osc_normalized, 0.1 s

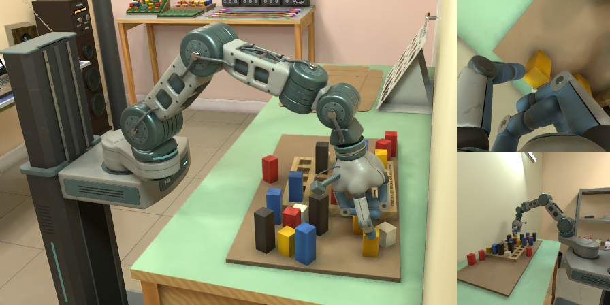R 718 -173 934, 26 3 -96, -10 100 0, 38, tips 0 -29 157, -16 0 128, 0 29 158, 22 0 96. Base. Camera 803 -1115 1536, -34 84 -42, 94 35 -7

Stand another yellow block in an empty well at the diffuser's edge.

[0.000, 0.003, -0.029, 0.000, 0.000, 0.000, 0.52, 0.000, 0.000, 0.000, 0.000, 0.000, 0.000, 0.000, 0.000, 0.000, 0.000, 0.000, 0.000, 0.000, 0.000, 0.000]
